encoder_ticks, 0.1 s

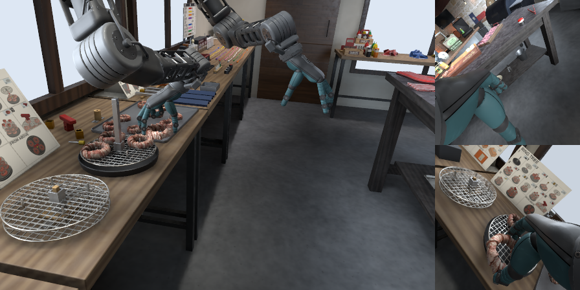R joints 35 23 -93 106 65 -102 -121, 155 -63 990, 0 1 -100, -86 -52 -1, 75, tips 15 3 125, 23 94 126, 6 92 125, -10 44 55. L joints 33 18 -53 94 8 -78 53, 562 44 1102, 0 0 -100, -100 0 0, 96, tips 15 12 123, 21 -106 124, 4 -106 125, -13 -107 122. Torso joints 637. Base. Camera 642 -867 1368, -31 85 -42, 93 37 5
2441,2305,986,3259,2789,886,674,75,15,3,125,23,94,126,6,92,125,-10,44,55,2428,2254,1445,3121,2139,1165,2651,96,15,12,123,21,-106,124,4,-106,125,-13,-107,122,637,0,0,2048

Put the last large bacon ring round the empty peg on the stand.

2467,2315,890,3298,2763,895,645,60,15,15,125,23,90,127,6,84,125,-10,44,55,2427,2254,1445,3121,2139,1164,2652,96,15,12,123,21,-106,124,4,-106,125,-13,-107,122,637,0,0,2048
